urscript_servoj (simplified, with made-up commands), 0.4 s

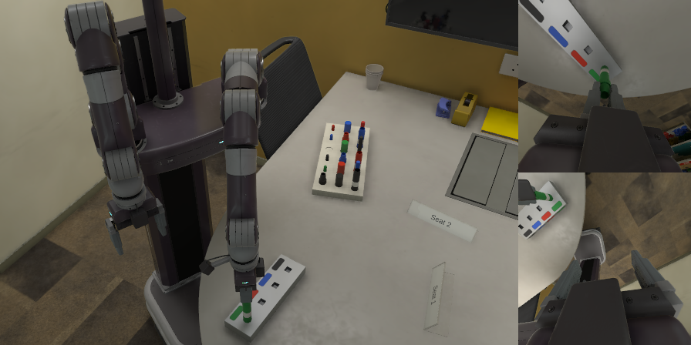R joints 15 4 28 118 0 31 -15, 342 -264 318, 0 0 -100, 0 -100 0, 94. L joints -32 63 18 57 0 42 94, 494 -82 145, 0 0 -100, 88 -47 0, 19. Torso joints 808. Base. Camera 1148 -443 1184, -64 40 -65, 54 84 -1
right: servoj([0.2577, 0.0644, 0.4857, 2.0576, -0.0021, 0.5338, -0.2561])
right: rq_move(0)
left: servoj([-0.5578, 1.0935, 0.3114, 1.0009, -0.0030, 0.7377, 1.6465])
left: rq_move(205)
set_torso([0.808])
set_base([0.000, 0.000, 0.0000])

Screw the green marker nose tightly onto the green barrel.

right: servoj([0.2576, 0.0654, 0.4846, 2.0560, -0.0021, 0.5359, -0.2559])
left: servoj([-0.5587, 1.1012, 0.3122, 0.9938, -0.0055, 0.7378, 0.7828])
left: rq_move(254)
set_base([0.000, 0.000, -0.0001])
